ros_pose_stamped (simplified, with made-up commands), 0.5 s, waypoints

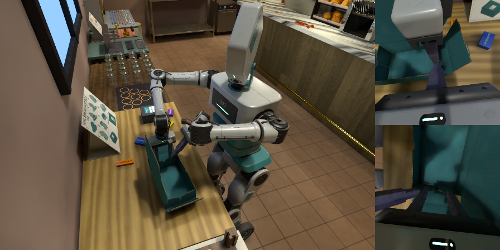R 429 -96 86, 2 0 -100, 100 -5 2, 61. L 361 -96 93, 64 -3 -77, -6 -100 0, 0. Base. Camera 681 703 1008, -34 -69 -64, -90 44 0
right_pose: {position: {x: 0.4294, y: -0.0956, z: 0.0857}, orientation: {x: 0.726, y: 0.687, z: 0.006, w: 0.006}}
right_gripper: {position: 0.0605}
left_pose: {position: {x: 0.3615, y: -0.0958, z: 0.0927}, orientation: {x: 0.941, y: -0.026, z: 0.339, w: 0.008}}
left_gripper: {position: 0.0000}
base: {forward: 0.0000, left: 0.0000, turn_left: 0.000}

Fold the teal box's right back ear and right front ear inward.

right_pose: {position: {x: 0.4281, y: -0.0970, z: 0.0777}, orientation: {x: 0.724, y: 0.689, z: -0.001, w: 0.001}}
right_gripper: {position: 0.0612}
left_pose: {position: {x: 0.3529, y: -0.0542, z: 0.1188}, orientation: {x: 0.948, y: -0.024, z: 0.317, w: 0.007}}
left_gripper: {position: 0.0150}
